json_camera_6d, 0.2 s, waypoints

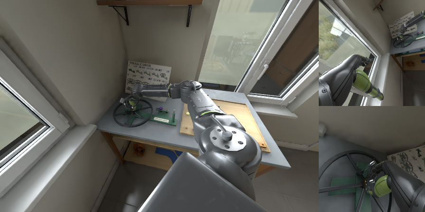R -202 12 794, 1 73 68, -71 -48 52, 24, tips 15 25 124, 23 63 125, 6 65 125, -10 43 56, -22 42 51. L -319 195 -40, -10 56 82, 35 79 -49, 96, tips 15 12 123, 21 -106 124, 4 -106 125, -13 -107 122, -28 -104 102. Base. Head -48 42. Camera 617, 0 -74 -67
{"right": {"position": [-0.202, 0.012, 0.794], "rotation": [-0.708, 0.487, -0.512, -0.706, -0.478, 0.522], "gripper": 0.024, "thumb": [0.015, 0.025, 0.124], "index": [0.023, 0.063, 0.125], "middle": [0.006, 0.065, 0.125], "ring": [-0.010, 0.043, 0.056], "little": [-0.022, 0.042, 0.051]}, "left": {"position": [-0.319, 0.195, -0.040], "rotation": [0.929, -0.241, 0.280, 0.354, 0.794, -0.493], "gripper": 0.096, "thumb": [0.015, 0.012, 0.123], "index": [0.021, -0.106, 0.124], "middle": [0.004, -0.106, 0.125], "ring": [-0.013, -0.107, 0.122], "little": [-0.028, -0.104, 0.102]}, "base": [0.000, 0.000, 0.000], "head": [-0.836, 0.734]}

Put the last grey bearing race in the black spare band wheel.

{"right": {"position": [-0.203, 0.017, 0.798], "rotation": [-0.708, 0.487, -0.511, -0.706, -0.479, 0.522], "gripper": 0.009, "thumb": [0.015, 0.033, 0.122], "index": [0.023, 0.061, 0.124], "middle": [0.006, 0.061, 0.124], "ring": [-0.010, 0.043, 0.056], "little": [-0.021, 0.041, 0.051]}, "left": {"position": [-0.319, 0.195, -0.040], "rotation": [0.929, -0.240, 0.280, 0.354, 0.794, -0.494], "gripper": 0.096, "thumb": [0.015, 0.012, 0.123], "index": [0.021, -0.106, 0.124], "middle": [0.004, -0.106, 0.125], "ring": [-0.013, -0.107, 0.122], "little": [-0.028, -0.104, 0.102]}, "base": [0.000, 0.000, 0.000], "head": [-0.836, 0.734]}
